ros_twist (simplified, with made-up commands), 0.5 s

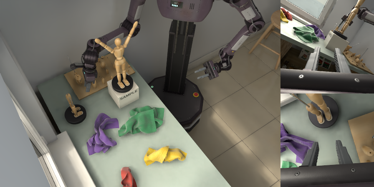R 494 -452 929, 27 -18 -95, -84 -52 -14, 36. L 192 150 841, 64 -76 12, -72 -54 43, 30. Base. Camera 1348 78 2207, -56 -15 -82, -23 97 -2

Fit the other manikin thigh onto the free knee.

right_twist: {linear: {x: -0.170, y: -0.011, z: -0.074}, angular: {x: 0.13, y: 0.23, z: -0.64}}
right_gripper: {position: 0.036}
left_twist: {linear: {x: -0.001, y: 0.000, z: 0.000}, angular: {x: 0.00, y: 0.00, z: 0.00}}
left_gripper: {position: 0.030}
cmd_vel: {linear: {x: 0.000, y: 0.000}, angular: {z: 0.000}}
